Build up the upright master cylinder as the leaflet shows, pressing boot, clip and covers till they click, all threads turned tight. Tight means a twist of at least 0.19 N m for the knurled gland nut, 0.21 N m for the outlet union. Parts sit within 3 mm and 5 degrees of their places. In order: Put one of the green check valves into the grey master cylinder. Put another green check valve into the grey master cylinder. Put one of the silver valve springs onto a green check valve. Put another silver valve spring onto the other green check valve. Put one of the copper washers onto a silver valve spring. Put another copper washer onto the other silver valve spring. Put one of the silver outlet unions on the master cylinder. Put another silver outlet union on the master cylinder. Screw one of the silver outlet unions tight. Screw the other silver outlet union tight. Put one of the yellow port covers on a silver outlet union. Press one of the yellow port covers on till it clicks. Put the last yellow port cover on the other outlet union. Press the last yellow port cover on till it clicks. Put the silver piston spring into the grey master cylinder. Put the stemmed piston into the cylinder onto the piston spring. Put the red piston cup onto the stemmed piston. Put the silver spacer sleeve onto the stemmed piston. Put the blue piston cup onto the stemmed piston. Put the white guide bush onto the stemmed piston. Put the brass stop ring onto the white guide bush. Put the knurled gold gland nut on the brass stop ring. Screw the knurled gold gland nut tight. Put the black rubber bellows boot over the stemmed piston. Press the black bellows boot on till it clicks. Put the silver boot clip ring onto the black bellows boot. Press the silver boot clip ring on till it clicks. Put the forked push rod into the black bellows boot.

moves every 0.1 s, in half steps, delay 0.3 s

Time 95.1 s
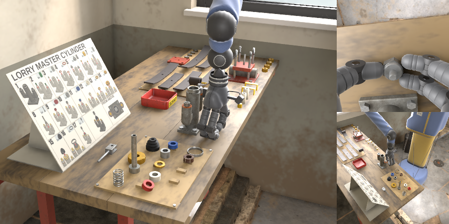C525 R541660554500600500446500416023t500476659i515521660m485520660e566527647

Rt500505499i500495499m500495499
hold
hold
Rt500505498m500495498
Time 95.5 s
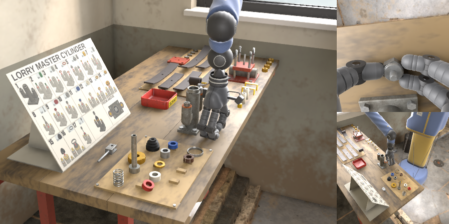C525 R541660554500600500445500416020t500477658i515520660m485520660e566527647

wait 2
R500476498500488500500
R500450498500474500500e508460501
R500426498500454500500
R503414496500438500500
R503408496500432498500
